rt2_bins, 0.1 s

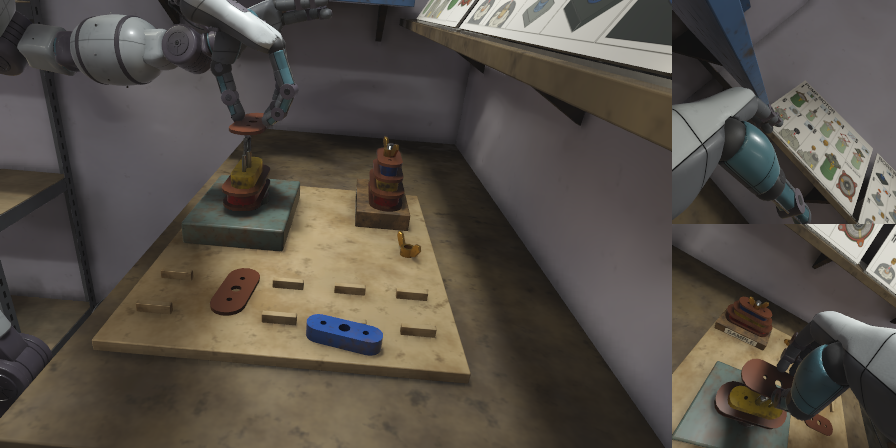R 504 155 198, 3 1 -100, 99 -11 2, 29, tips 21 35 152, 30 82 153, 6 87 154. L 534 388 322, 73 -68 8, -62 -71 -35, 119, tips 21 13 152, 30 -130 154, 6 -130 154. Camera 651 -528 350, -1 90 -43, 100 5 7

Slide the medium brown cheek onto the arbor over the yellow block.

0 127 129 124 129 129 131 225 128 128 128 128 128 128 128 128 128 128 128 128 128 128 128 0 128 128 128 128 128 128 128 128 128
